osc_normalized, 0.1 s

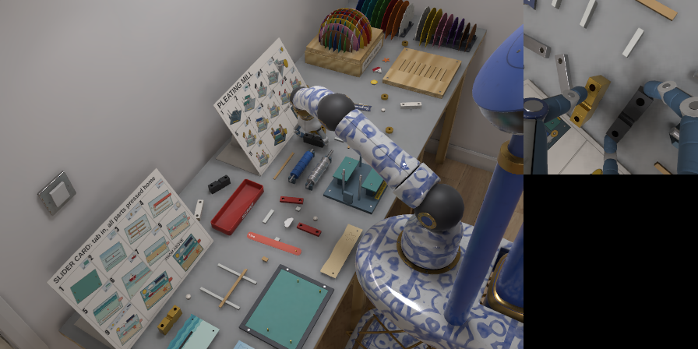R 585 -364 40, 2 -41 -91, -4 91 -41, 80, tips 0 -40 147, 45 26 147, -46 26 147. Base. Camera -65 815 1290, 42 -54 -73, -84 -53 -9

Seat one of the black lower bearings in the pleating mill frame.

[-0.002, 0.003, -0.002, 0.000, 0.000, 0.000, -0.03, 0.000, -0.012, -0.003, -0.014, -0.006, 0.000, 0.012, -0.005, 0.000, 0.000, 0.000, 0.000]
